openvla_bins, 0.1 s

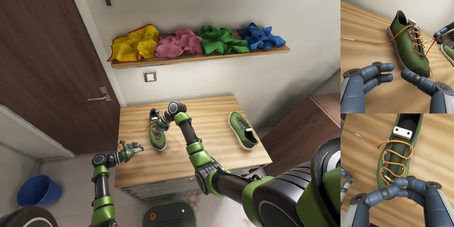R -62 104 896, -18 44 88, 82 -43 38, 0, tips 0 -3 126, 12 3 129, -12 2 128. L -193 196 893, 47 -28 84, 87 -2 -50, 13, tips 0 15 129, 12 -14 131, -12 -15 131. Base. Camera 1787, 0 -60 -80

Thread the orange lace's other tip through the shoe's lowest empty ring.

128 128 128 125 115 138 0 128 128 128 128 128 128 128 128 128 128 128 128 128 128 128 26 128 128 128 128 128 128 128 128 128 128 128 128
